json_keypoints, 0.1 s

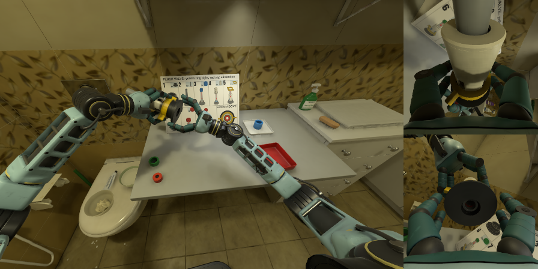R 588 -17 1044, 46 85 27, 63 -52 57, 100, tips 19 -58 132, 19 58 131, -19 58 131, -19 -58 131. L 616 39 1061, 62 -66 -44, 22 -39 89, 44, tips 18 31 130, 19 -29 130, -19 -44 131, -19 43 131. Base. Head -11 41. Camera 137 -16 1322, 73 -15 -66, -20 -98 0
{"right": {"points": [532.6, -118.7, 1011.4, 549.8, 14.3, 1009.7, 625.3, -48.4, 1078.0], "thumb": [18.5, -57.6, 131.6], "index": [18.6, 58.2, 130.7], "middle": [-18.6, 57.8, 131.1], "ring": [-18.6, -58.3, 130.8]}, "left": {"points": [542.2, 118.1, 1113.4, 623.2, 26.8, 1089.8, 609.1, 51.9, 1032.3], "thumb": [18.0, 31.4, 130.4], "index": [18.6, -29.1, 130.5], "middle": [-18.6, -44.0, 131.0], "ring": [-18.6, 43.2, 131.1]}, "base": [0.0, 0.0, 0.000], "head": [-0.200, 0.721]}

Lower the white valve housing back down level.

{"right": {"points": [531.4, -119.3, 1012.3, 541.0, 14.2, 1021.6, 632.2, -49.4, 1066.5], "index": [18.6, 58.3, 130.7], "middle": [-18.6, 58.7, 130.6], "ring": [-18.6, -58.9, 131.7]}, "left": {"points": [540.9, 118.9, 1112.3, 620.7, 30.3, 1083.9, 610.3, 49.1, 1039.2], "thumb": [18.0, 15.0, 127.1], "index": [19.6, -0.6, 121.3], "middle": [-17.6, -1.9, 120.0], "ring": [-17.6, 1.2, 120.2]}, "base": [0.0, -0.1, 0.000]}
